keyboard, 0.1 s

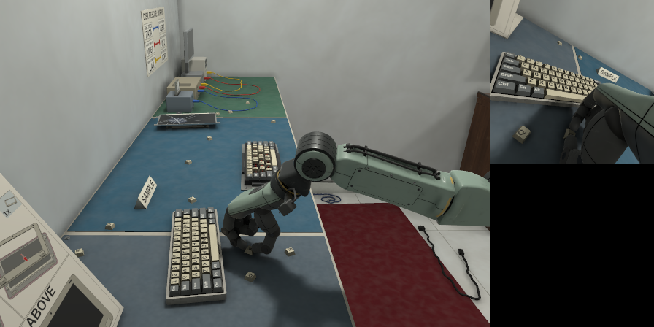R 9 499 676, 1 100 0, -88 1 48, 2, tips 23 38 129, 25 67 131, 8 53 82, -13 49 73. Base. Camera 505, 0 41 91, 100 0 0

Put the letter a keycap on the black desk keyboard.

> r10 s1 x2 middle 0 0 -1 ring 0 1 -2
